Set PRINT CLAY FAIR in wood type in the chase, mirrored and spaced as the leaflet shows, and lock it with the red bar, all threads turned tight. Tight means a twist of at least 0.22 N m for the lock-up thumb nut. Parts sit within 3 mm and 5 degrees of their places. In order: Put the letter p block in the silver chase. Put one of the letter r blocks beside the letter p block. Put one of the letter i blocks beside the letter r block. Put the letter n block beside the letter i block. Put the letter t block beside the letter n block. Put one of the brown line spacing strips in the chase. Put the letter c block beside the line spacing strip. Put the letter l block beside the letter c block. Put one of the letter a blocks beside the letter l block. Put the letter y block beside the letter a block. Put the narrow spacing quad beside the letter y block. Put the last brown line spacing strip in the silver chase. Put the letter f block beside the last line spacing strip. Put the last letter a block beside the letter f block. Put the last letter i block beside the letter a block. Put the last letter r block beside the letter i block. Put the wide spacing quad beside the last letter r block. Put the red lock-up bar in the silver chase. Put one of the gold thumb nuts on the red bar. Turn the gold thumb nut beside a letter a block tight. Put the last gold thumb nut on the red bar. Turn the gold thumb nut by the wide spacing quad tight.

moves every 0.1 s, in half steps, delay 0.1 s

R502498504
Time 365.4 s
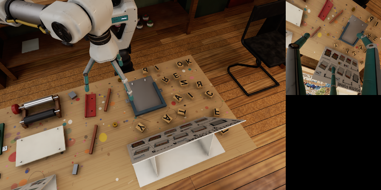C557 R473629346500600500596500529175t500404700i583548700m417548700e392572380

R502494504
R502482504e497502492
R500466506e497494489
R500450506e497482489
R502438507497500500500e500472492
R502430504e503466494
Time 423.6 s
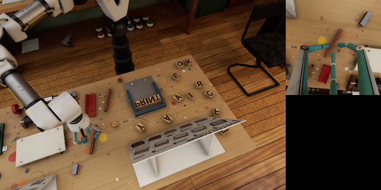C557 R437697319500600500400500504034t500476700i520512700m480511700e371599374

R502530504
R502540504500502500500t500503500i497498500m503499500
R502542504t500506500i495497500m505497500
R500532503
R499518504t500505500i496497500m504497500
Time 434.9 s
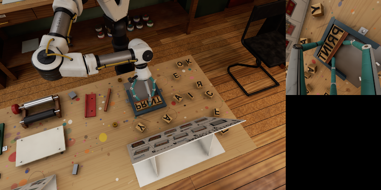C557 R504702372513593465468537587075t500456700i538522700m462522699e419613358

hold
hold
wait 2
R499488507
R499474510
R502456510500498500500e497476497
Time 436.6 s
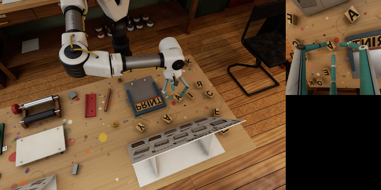C557 R548694377519598497405519524057t500465699i530517699m470517699e448610359

R662496521512384484500
R659496521511384477500
R653498521511386471500
R638500520508398469500
R618500518506412467500
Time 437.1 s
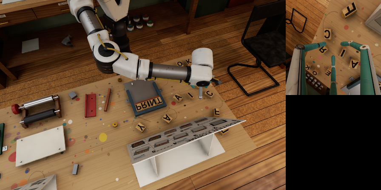C557 R580693383525594523419533451059t500464699i531518699m469518699e474618371

R584502513504438473500
R551502510501460482500
hold
hold
R501498501
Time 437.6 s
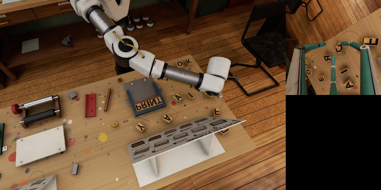C557 R592694385527590533441543431059t500464699i531518699m469518699e484620379

hold
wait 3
R500506506
R502514507500502500500
R502530507
R503540506500504500500
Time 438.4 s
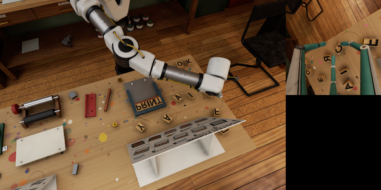C557 R592695385528590532441543431059t500464699i531518699m469518699e485621379

R502540504
R500532503t500502500i498499500m502499500
R499518501t500504499i495497499m505497499
Rt500513497i483490496m517491496
R496502502t500503500i498499500m502499500
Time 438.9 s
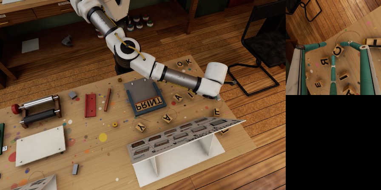C557 R593702385528590532440543432046t500470698i526514698m474514698e485624381

Rt500505500i492496499m508496499
Rt500510498i482492495m518492495
R499498501t500515496i476488493m523488493
Rt500494502i500504501m500504501
Ri501508502m499508502
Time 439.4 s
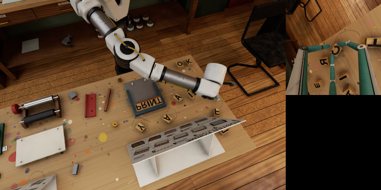C557 R592703385528590532440543432032t500484695i525507698m475507698e485624381

R500494503i501509501m500509502
R499488501i500505501m501505501
R499470501i499503500
R499450504m502501500
R499442504i498499499
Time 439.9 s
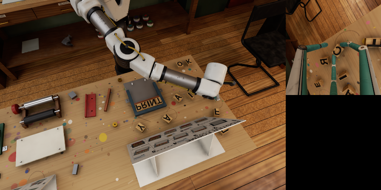C557 R592700384528590532440543432050t500471699i527518700m473518700e484623380

R500446506m502498499
R500462503i498498499
R500478503i498498499m502497499
Ri497498499
Ri497498500m503498499
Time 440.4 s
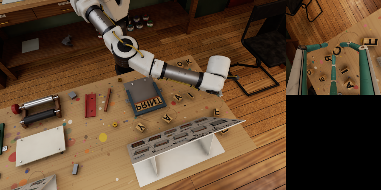C557 R592692385528590532440543432048t500471699i526516699m473516700e484619378

hold
Ri497498500
hold
Rm503499500
R497498503
